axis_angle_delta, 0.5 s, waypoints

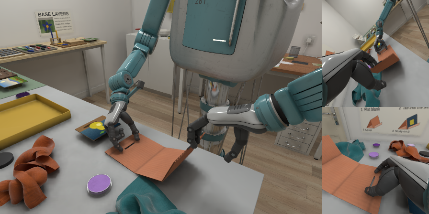R 418 -59 19, -7 64 -77, 99 11 0, 36, tips 16 12 124, 15 82 125, 6 44 73. L 385 209 135, 6 -19 -98, -28 94 -20, 59, tips 16 -10 124, 21 -84 125, 4 -84 125. Base. Camera 715 365 420, -64 -61 -47, -70 71 2

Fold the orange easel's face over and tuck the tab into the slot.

right position: 0.2 -1.8 -1.1; rotation: 0.02 0.97 0.25 0.1; gripper: 3.8; thumb: -0.1 -0.1 0.0; index: 0.0 0.0 0.0; middle: 0.0 0.0 0.0
left position: -0.5 3.8 -4.7; rotation: -0.98 -0.21 0.02 2.7; gripper: 6.0; thumb: -0.1 0.1 0.0; index: 0.0 0.0 0.0; middle: 0.0 0.0 0.0
base: 0.0 0.0 0.0
